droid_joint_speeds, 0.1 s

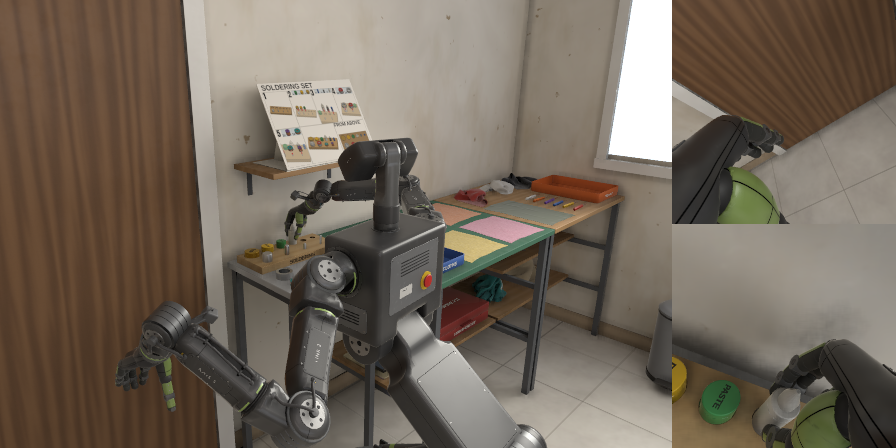R joints 103 48 -107 78 -103 48 -125, 653 -285 60, 10 20 -97, 98 -21 6, 24, tips 15 26 125, 25 64 125, 6 64 125, -10 43 57, -22 42 51. L joints -48 42 94 114 90 -98 -24, 156 569 65, 0 0 -100, -100 0 0, 96, tips 15 12 123, 21 -106 124, 4 -106 125, -13 -107 122, -28 -104 102. Torso joints 262. Base. Camera -716 1004 711, 63 -71 -31, -75 -67 0

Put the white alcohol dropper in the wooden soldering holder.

[-0.03, 0.01, -0.01, 0.01, -0.03, -0.03, 0.02, 0.90, 0.000, 0.000, 0.000, 0.000, 0.000, 0.000, 0.000, 0.000, 0.000, 0.000, 0.000, 0.000, 0.000, 0.000, 0.000, 0.00, 0.00, 0.00, 0.00, 0.00, 0.00, 0.00, 0.00, 0.000, 0.000, 0.000, 0.000, 0.000, 0.000, 0.000, 0.000, 0.000, 0.000, 0.000, 0.000, 0.000, 0.000, 0.000, 0.000, 0.000, 0.000, 0.00]
